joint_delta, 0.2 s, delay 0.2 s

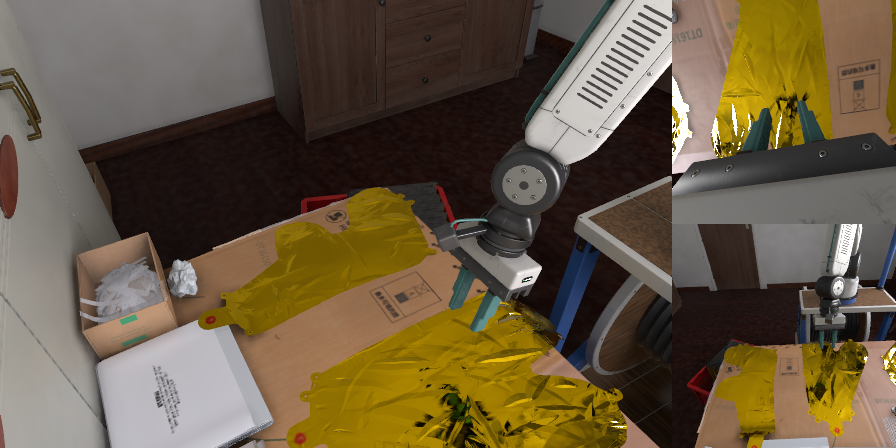R joints 23 15 140 36 12 -61, 642 -173 123, 29 1 -96, 5 -100 0, 36. Camera 975 162 688, -29 -70 -65, -90 44 -7

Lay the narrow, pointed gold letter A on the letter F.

R522567499782464194500
